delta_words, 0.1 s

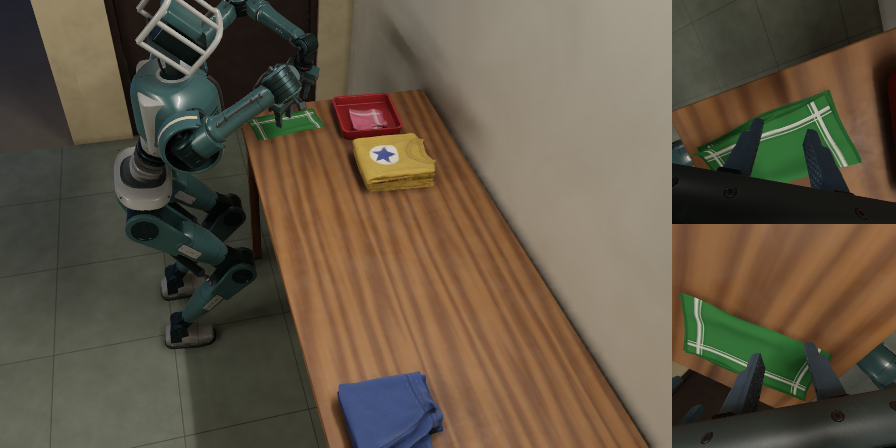R -112 1292 1771, -3 98 22, -53 17 -83, 43. L -71 1294 1935, -13 98 12, 94 16 -30, 43. Base. Camera 1384, 3 71 70, 100 -5 0

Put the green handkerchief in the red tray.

R right 9 down 1 away 6 tipnear 4 cw 8 tipleft 1 L left 14 down 1 away 2 tipnear 3 ccw 8 tipright 3
